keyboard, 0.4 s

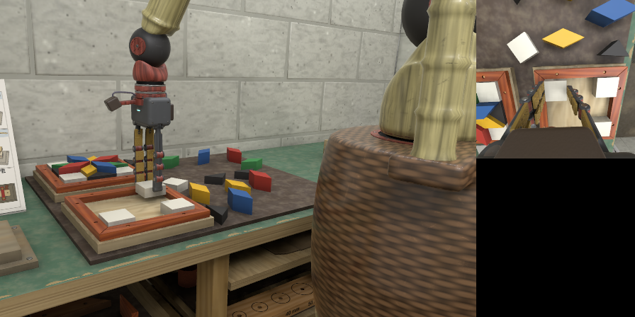R -179 256 843, 0 100 0, 60 -1 -80, 48. Base. Camera 1186, 1 23 97, 100 -5 0

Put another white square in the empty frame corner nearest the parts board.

> f5 w2 x9
